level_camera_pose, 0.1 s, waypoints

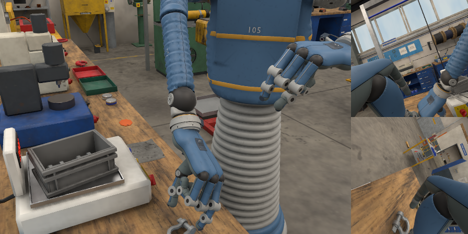R 31 595 674, -36 88 -30, 65 0 -76, 57, tips 27 18 198, 27 131 200, 11 70 120, -18 65 107. L 260 296 763, -58 81 -11, 67 54 51, 32, tips 27 -34 198, 27 -115 200, 10 -70 119, -19 -65 106. Camera 662, 0 42 91, 100 0 0
R508649419464588470565500424057t500500500i500500500m500500500r500500500 L565574441442581489567554551032t500500500i500500500m500500500r500500500

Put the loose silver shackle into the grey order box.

R508653419465589469565499424050t500505500i500495500m500500499r499500500 L565574441443581489567554551032i500501500
